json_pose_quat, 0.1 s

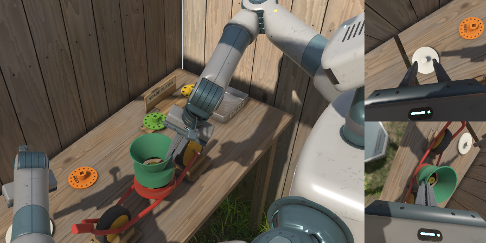R 525 -123 226, 37 10 -92, 90 23 38, 3. L 812 191 124, 37 -2 -93, -38 -91 -14, 50. Base. Camera 44 583 1087, 40 -64 -65, -85 -53 0
{"right": {"position": [0.525, -0.123, 0.226], "rotation": [0.118, 0.602, 0.775, 0.155], "gripper": 0.003}, "left": {"position": [0.812, 0.191, 0.124], "rotation": [0.032, -0.960, 0.206, -0.188], "gripper": 0.050}, "base": [0.000, 0.000, 0.000]}

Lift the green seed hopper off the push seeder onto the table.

{"right": {"position": [0.526, -0.139, 0.273], "rotation": [0.123, 0.613, 0.765, 0.153], "gripper": 0.000}, "left": {"position": [0.790, 0.164, 0.139], "rotation": [0.050, -0.935, 0.308, -0.167]}}
